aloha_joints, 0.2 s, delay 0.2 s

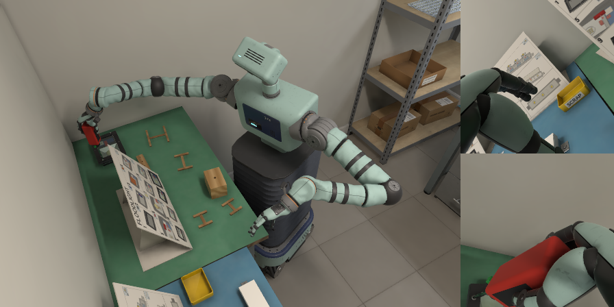R joints 64 75 -25 73 84 -114 94, 588 -550 218, -1 0 -100, 57 -82 -1, 36, tips 11 13 104, 19 61 105, 3 62 105. L joints 9 77 0 141 51 -59 68, 463 267 149, 43 -13 -89, -86 23 -45, 81, tips 13 10 103, 18 -89 104, 3 -89 105. Torso joints 186. Base. Camera 985 637 1165, -51 -48 -71, -66 75 -4
[0.160, 1.341, 0.006, 2.468, 0.885, -1.037, 1.178, 1.00, 0.013, 0.010, 0.103, 0.018, -0.089, 0.104, 0.003, -0.089, 0.105, 1.112, 1.317, -0.431, 1.282, 1.471, -1.996, 1.639, 0.45, 0.011, 0.013, 0.104, 0.019, 0.061, 0.105, 0.003, 0.062, 0.105, 0.186, 0.000, 0.000, 0.000]

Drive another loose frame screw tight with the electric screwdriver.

[0.158, 1.342, 0.009, 2.470, 0.885, -1.037, 1.179, 1.00, 0.013, 0.010, 0.103, 0.018, -0.089, 0.104, 0.003, -0.089, 0.105, 1.116, 1.317, -0.432, 1.280, 1.476, -2.004, 1.642, 0.27, 0.016, 0.042, 0.096, 0.017, 0.043, 0.100, 0.004, 0.051, 0.101, 0.186, 0.000, 0.000, 0.000]
